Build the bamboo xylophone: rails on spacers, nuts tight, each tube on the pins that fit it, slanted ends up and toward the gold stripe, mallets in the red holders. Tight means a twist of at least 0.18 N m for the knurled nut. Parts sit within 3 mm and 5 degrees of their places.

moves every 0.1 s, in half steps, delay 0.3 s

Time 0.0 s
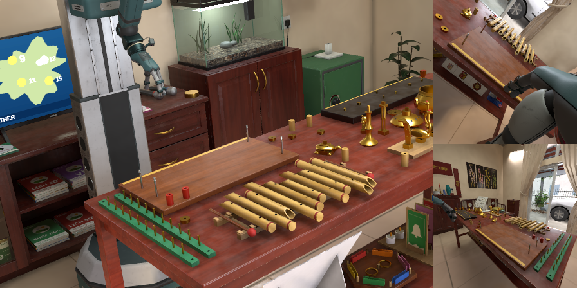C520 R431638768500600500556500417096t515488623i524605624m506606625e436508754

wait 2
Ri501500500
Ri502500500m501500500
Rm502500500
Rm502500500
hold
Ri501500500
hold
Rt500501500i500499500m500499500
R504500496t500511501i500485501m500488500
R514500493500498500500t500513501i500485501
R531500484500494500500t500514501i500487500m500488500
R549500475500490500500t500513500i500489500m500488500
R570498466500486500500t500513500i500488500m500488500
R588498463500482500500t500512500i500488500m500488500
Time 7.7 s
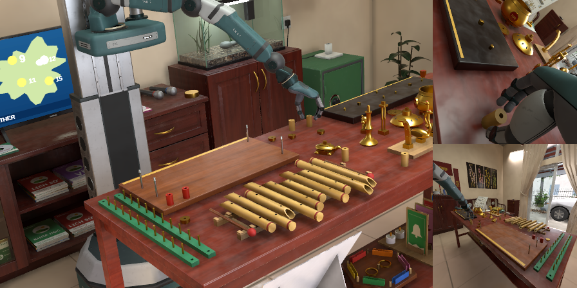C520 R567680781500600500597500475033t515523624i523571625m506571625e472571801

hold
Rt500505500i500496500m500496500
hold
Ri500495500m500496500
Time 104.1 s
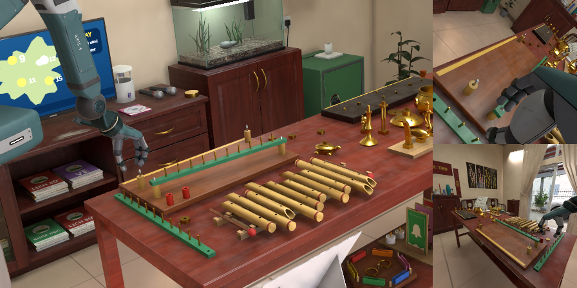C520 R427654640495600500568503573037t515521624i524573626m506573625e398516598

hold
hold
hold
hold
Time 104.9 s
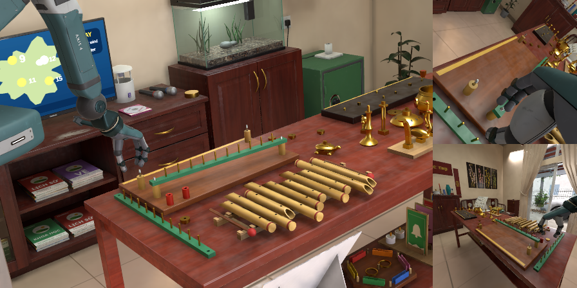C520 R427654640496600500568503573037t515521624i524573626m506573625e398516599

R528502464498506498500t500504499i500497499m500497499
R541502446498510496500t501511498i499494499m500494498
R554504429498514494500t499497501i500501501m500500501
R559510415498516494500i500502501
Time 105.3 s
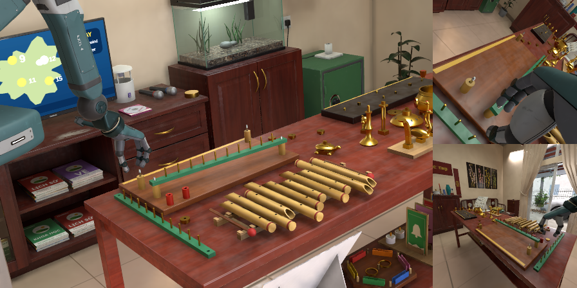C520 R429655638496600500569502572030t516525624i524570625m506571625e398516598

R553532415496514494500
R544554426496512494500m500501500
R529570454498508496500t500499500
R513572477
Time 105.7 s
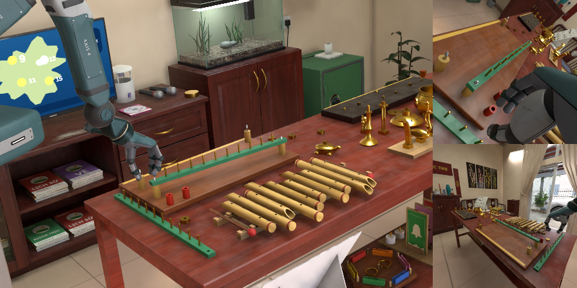C520 R441658621500600499577500564031t515524624i524570626m506570626e408518590

R505556490
R500534494
R500514498500500500500
hold
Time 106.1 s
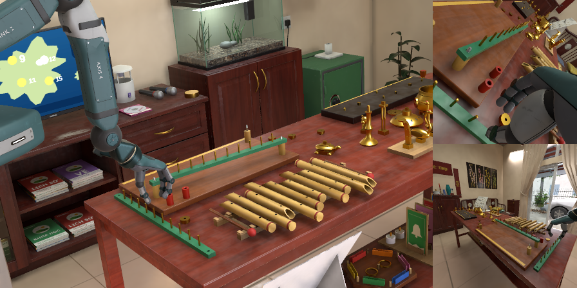C520 R444671615502600498579500561032t515523624i524570626m506570625e416531590

R500500500
hold
R500502500
R500508500
R500516500
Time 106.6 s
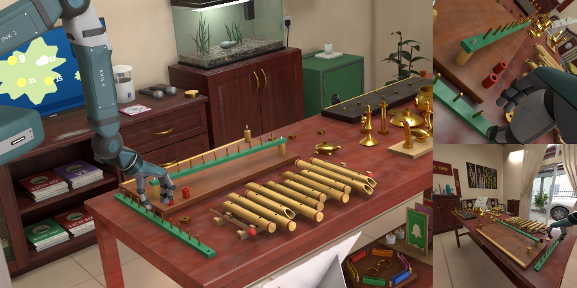C520 R444673615502600498579500561032t515523624i524570626m506570625e417533591

R500528500
R500540500
R500544500
R500540500
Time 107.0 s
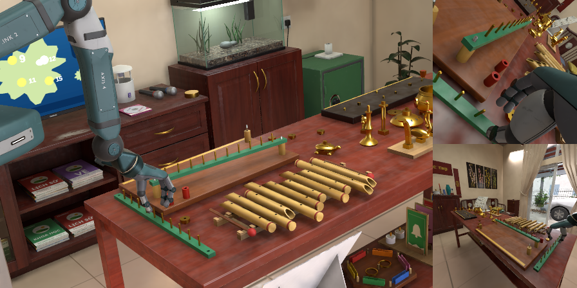C520 R445675615502600498579500561032t515523624i524570626m506570625e417534591

R500530500
R500520498
R500510500
hold
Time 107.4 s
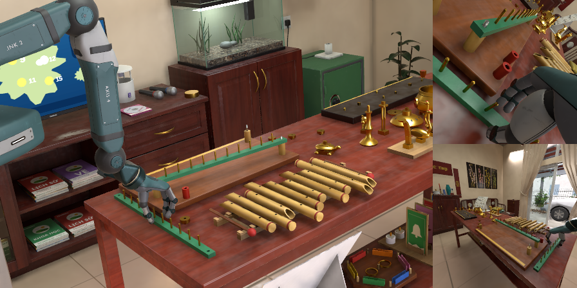C520 R444685615502600498579500561032t515523624i524570626m506570625e419544593

hold
Rt500505500i500495500m500495500
hold
Rt500505500i500494500m500495500
Rt500505500i500494500m500495500
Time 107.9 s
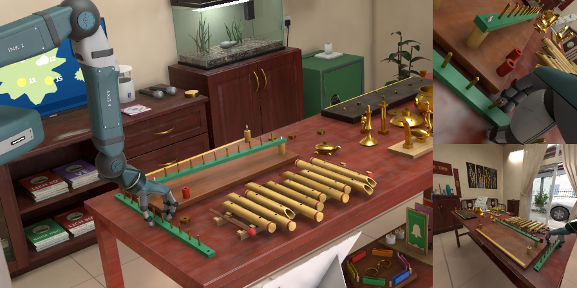C520 R445686615502600498579500561032t515523624i523570626m506570625e420545593

R500502498i500494500m500495500
Rt500499500i500493500m500495500
Rt501504499i500497499m500498499
R498502498500502502500t501513496i499494497m500495497
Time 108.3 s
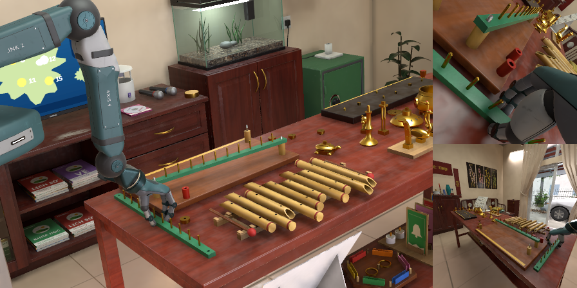C520 R445686615502600498579500561020t515529625i524564626m506564626e420545593

Rt502522493i498492496m499493496
Rt502522493i498490497m499492496
Rm499491496
Ri499490497
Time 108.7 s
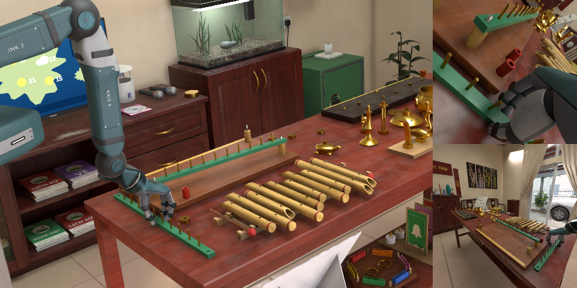C520 R444686615502600498579500561018t515528624i524562626m507562625e420545593

hold
hold
R500490500
R500476500
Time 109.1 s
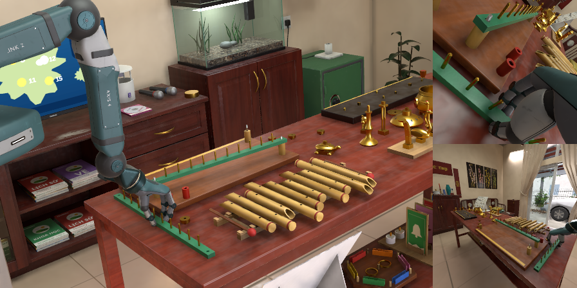C520 R444686615501600498580500560017t515530624i524561625m506562625e420545593

R500450500
R502426500
R500404500
R500392500
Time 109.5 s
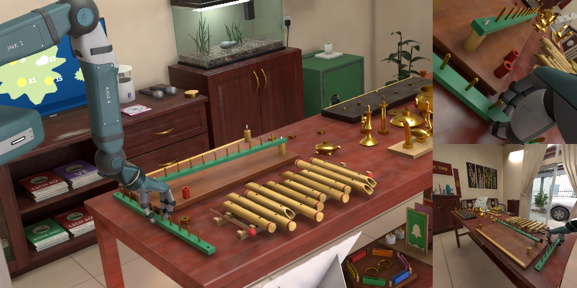C520 R444681615501600498580500560017t515530624i524561625m506562625e419540592

R500398500
R500412500
R500438500
R500462500
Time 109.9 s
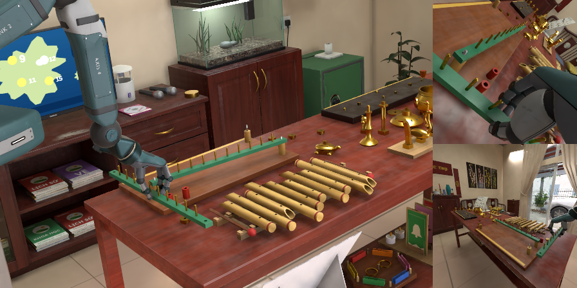C520 R444661615502600498580500560017t515530624i524561625m506562625e412521587

R500482500
hold
hold
hold
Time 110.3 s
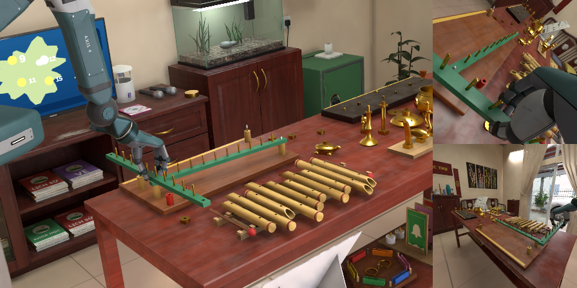C520 R444651615501600498580500560017t515530624i524561625m506562625e408513584

B499500499
B496500495
B491500490
B486500484
B482500480
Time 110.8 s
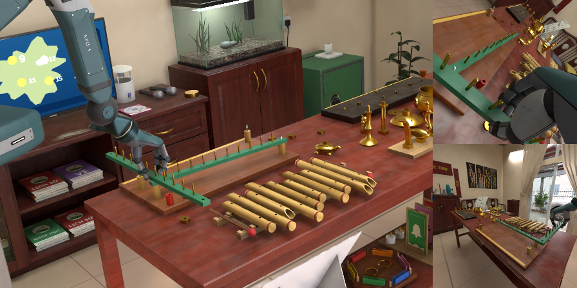C520 R444652614501600498580500560017t515530624i524561625m506562625e407513584

B478501474
R500500498 B473501469
B468501465
B464501461
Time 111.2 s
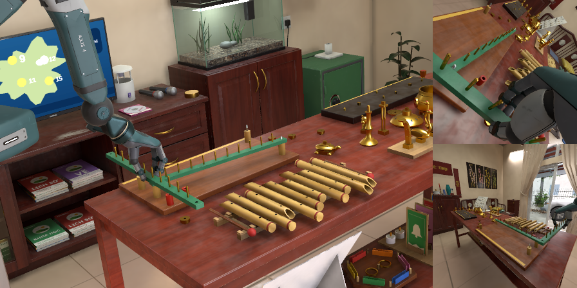C520 R442652612501600498583500555017t515530624i524561625m506562625e403513584

B459502454
B456502449
R500498498 B452502446
B449503442
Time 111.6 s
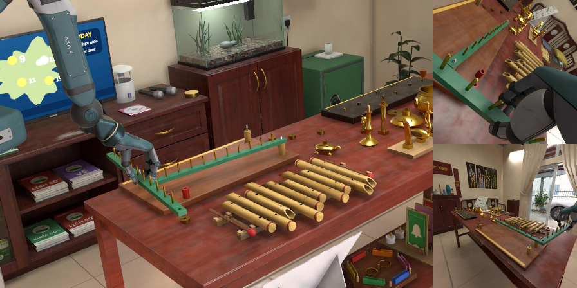C520 R436652609501600498589500545017t514530624i524561625m506562625e395513585

B444503436
B441504433
B439504431
B436504426
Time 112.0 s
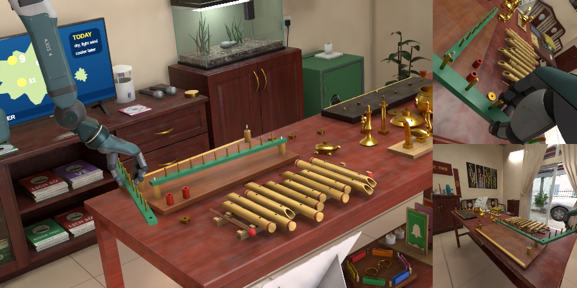C520 R428652604500600498596500530017t514530624i524561625m506562625e383513588

B432505424
B430505420
B428506418
R500500498 B426506416
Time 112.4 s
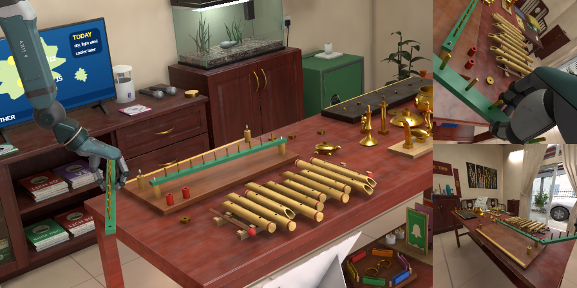C520 R416652601500600498600500509017t514530624i524561625m506562625e369513595

Rt504521493i498490496 B424506414
B423506414
B422507411
B421507410
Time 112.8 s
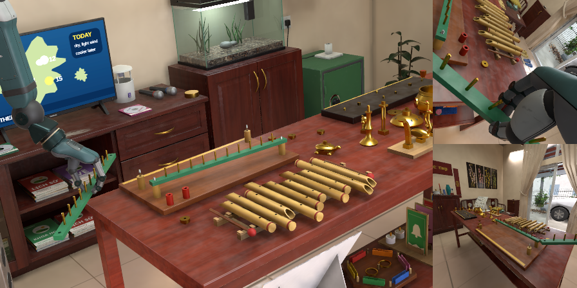C520 R402652600499600498599500485017t515530624i524561625m506562625e355513606

B421507410
B421507411
B421507411
B421507411
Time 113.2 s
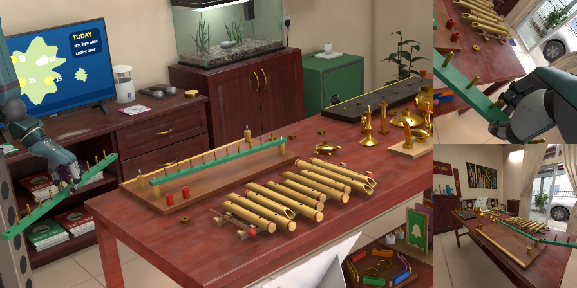C520 R387652604499600498592500460017t515530624i524562625m506562625e343513621

B421507411
B422508412
B423507414
B426507418
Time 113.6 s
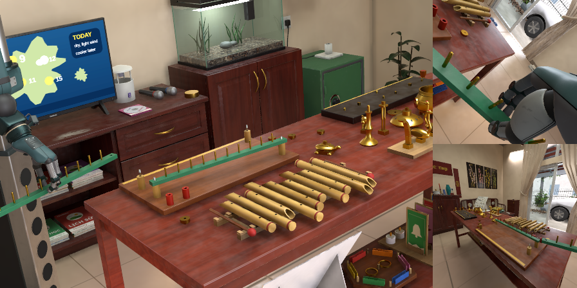C520 R374652611498600498578500437017t515530624i524562625m506562625e336513639

B428506420
Rt502521493m500492497 B429506422
B431506426
B434506428
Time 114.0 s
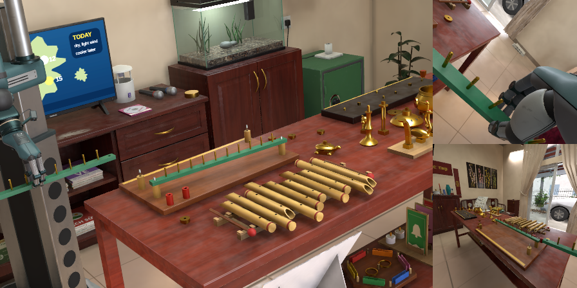C520 R363652620498600499560500420017t516530624i524562625m506562625e333513658

B437505432
B439504437
B443504441
B446503443
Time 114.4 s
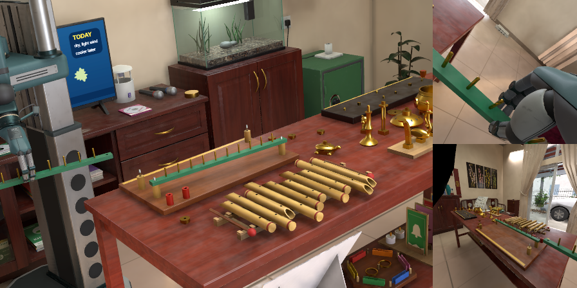C520 R356652631498600499540500408017t515530624i524562625m506562625e335513674

B450503447
R500500498 B453502452
B457502456
B461502462
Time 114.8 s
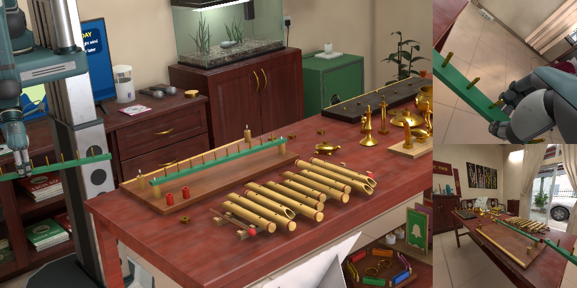C520 R352652641498600500523500403017t515530624i524562625m506562625e339513687

B465501465
B469501471
B474501475
R500498500 B479500480
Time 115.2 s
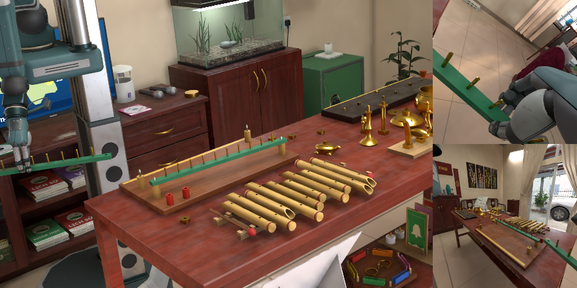C520 R351652648498600500510500400017t515530624i524562625m506562625e344513696

R500498500 B484500485
B488500488
B492500491
R500500500 B496500496
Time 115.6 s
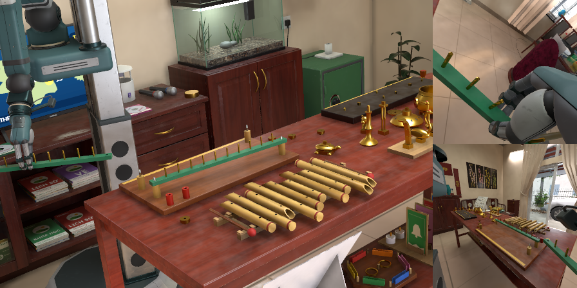C520 R351651652498600500503500400017t515530624i524562625m506562625e348513700

B494500504
B484500516
B471499531
R508496502500498502500 B459498548
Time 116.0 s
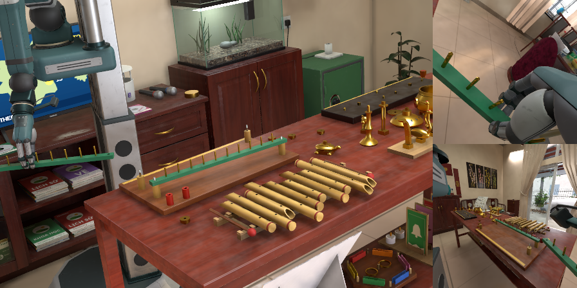C520 R352652653498600500502500400017t515530624i524562625m506562625e350513701

B450497560
B442496568
R500498502 B436495574
B432494578
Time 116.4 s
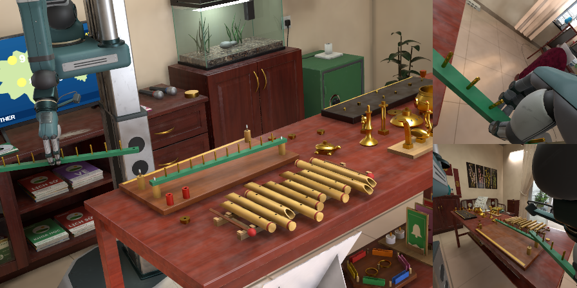C520 R380652659497600500513500401017t515530624i524562625m506562625e372513706

B430494578
B432494575
B435494570
B441495564
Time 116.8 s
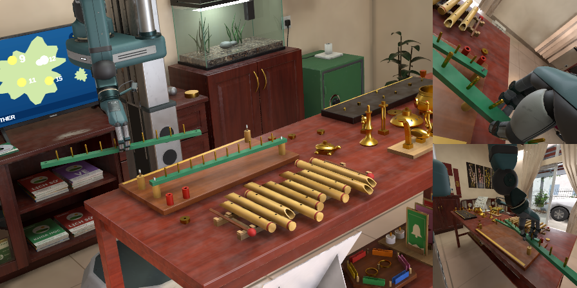C520 R429652677497600499534500406017t515530624i524562625m506562625e411513721

B448496553
B458497542
R496500498 B469498531
B482498518
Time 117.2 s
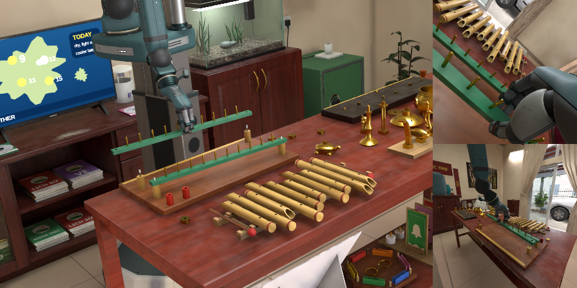C520 R469651702497600499551500414017t515530624i524562625m506562625e442513742

R496500498 B495498509
B510498513
B527499530
R500500498 B542501553
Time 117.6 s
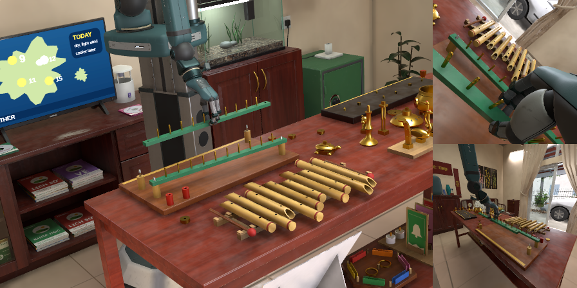C520 R481651712497600498557500418017t515530624i524562625m506562625e452513750

R502500498 B553502569
R502500500 B559503573
B558503571
B552503566
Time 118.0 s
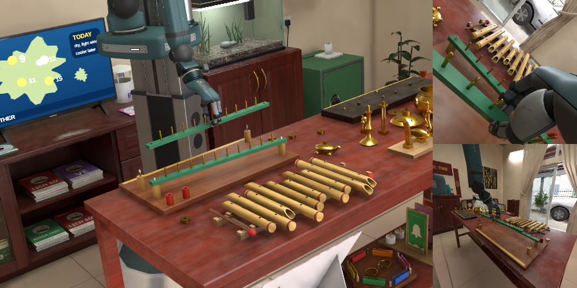C520 R484651706498600498565500424017t515530624i524562625m506562625e451513741

B540502552
B525501534
hold
R500498502
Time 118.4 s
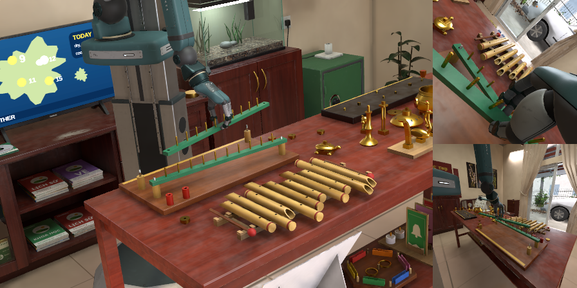C520 R491652699498600498577500436017t515530624i524562625m506562625e453513729

R498498500
hold
hold
hold
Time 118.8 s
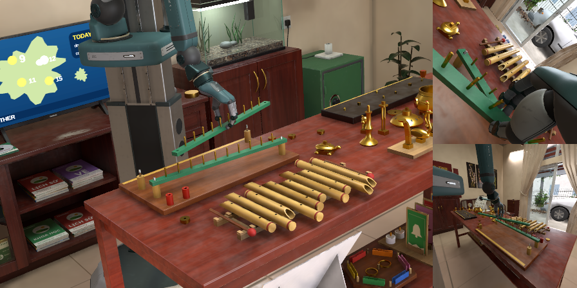C520 R493652700498600498579500439017t515530624i524562625m506562625e454513728

hold
hold
hold
R490500499500502500500
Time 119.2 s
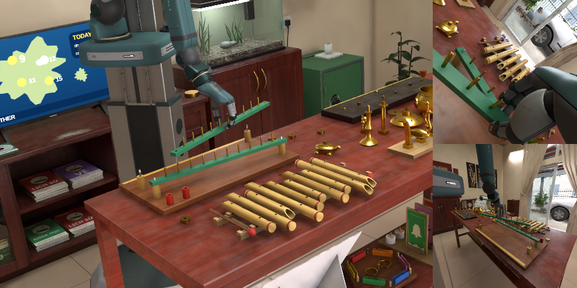C520 R492652699498600498579500438017t515530624i524562625m506562625e453513728

R478500501500504500500
R456500502500508500500
R438500503500512500500
R417502507500516498500
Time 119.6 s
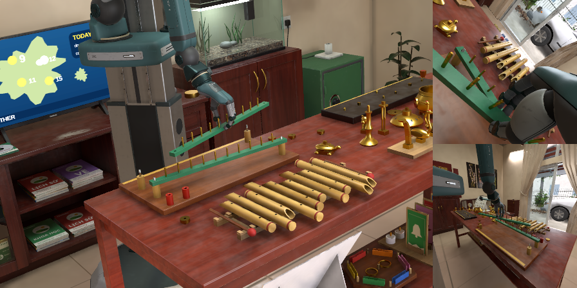C520 R490652699498600498578500437017t515530624i524562625m506562625e453513727

R407506511500518498500
R423522510500514500500
R452538505500508502500
R478540501
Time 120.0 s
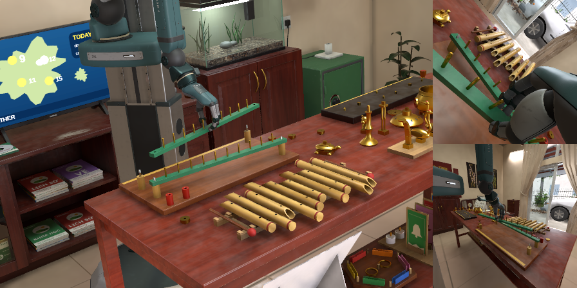C520 R475652701499600498571499429017t515530624i524562625m506562625e448512723

R494528500
R498514500
hold
hold
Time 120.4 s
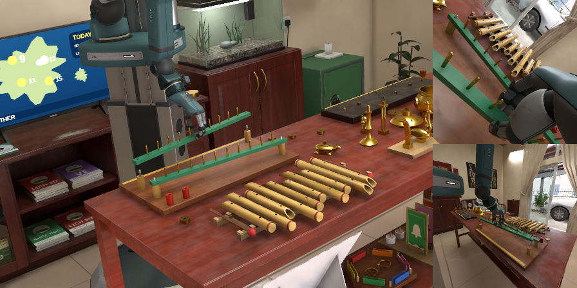C520 R469659701498600499568500427017t515530624i524562625m506562625e449519718

hold
R500502500
R502504500500502498500
R502508498i498490497m499491496
R502508498
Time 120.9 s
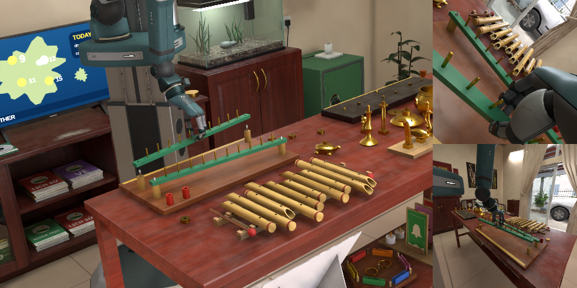C520 R468660701498600499568500427017t515530624i524562625m506562625e450520717

hold
hold
hold
hold
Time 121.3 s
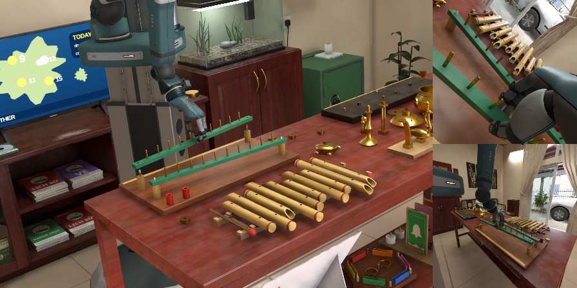C520 R469662701499600499568500427017t515530624i523562625m506562625e450521717

R500500502500498502500
R500500502500496502500
R500498502500496502500
R500498502500496502500
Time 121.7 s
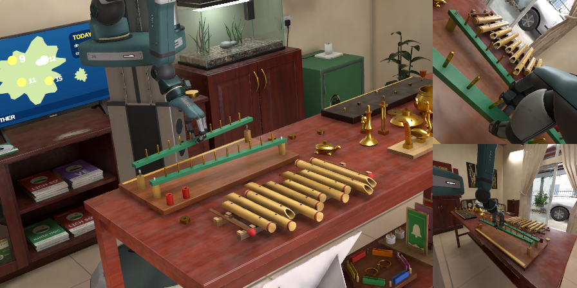C520 R469662701499600499568500427017t515530624i523562625m506562625e450521717

hold
hold
hold
R500502500t501520493
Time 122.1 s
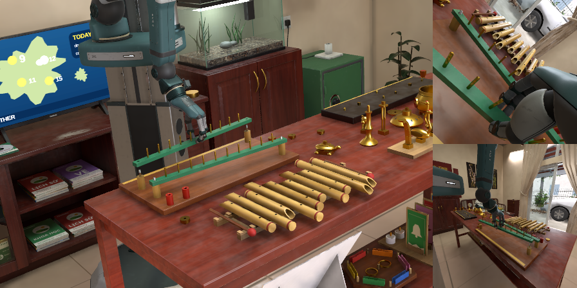C520 R469662702497600498570501429017t515530624i523562625m506562625e451521717

R500506500
R500510500500498502500
R500512500
R498512500
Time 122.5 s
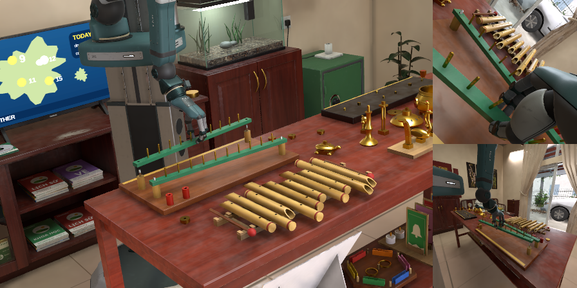C520 R469663702497600498570501429017t514531624i523562625m506562625e451522717

R498510500
R500510500
R500512500
R500498500
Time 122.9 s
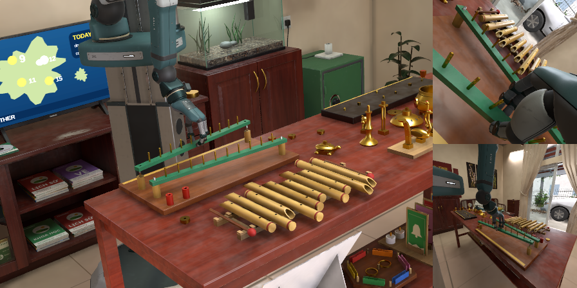C520 R469665702496600498571501429016t514531624i523562625m506562625e452524716

hold
hold
hold
hold
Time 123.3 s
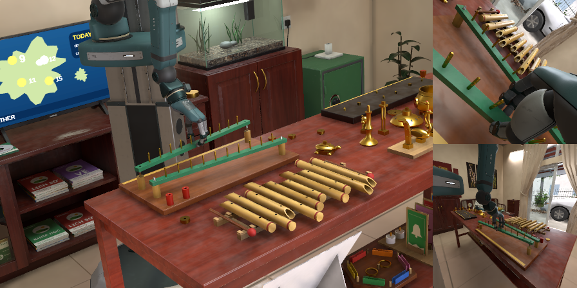C520 R469665702496600498571501429017t514530624i523562625m506562625e452524716

hold
R500494500
R500488502
hold
hold
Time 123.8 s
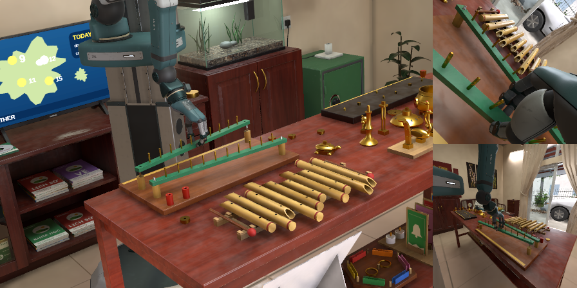C520 R469665702496600498571501429017t514530624i523562625m506562625e452524716

hold
R500498498500502498500
R498496498
R498494500500504498500
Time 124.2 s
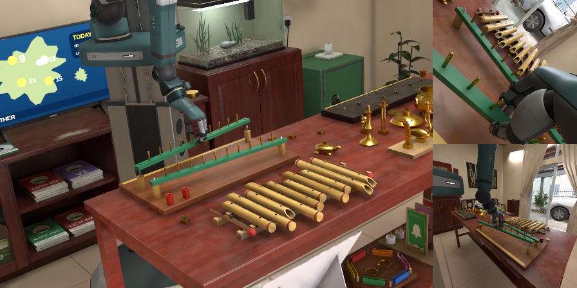C520 R469663702496600498571501429017t514530624i523562625m506562625e451522717

R498492500500504496500
R500494498500504496500
R500496498
hold
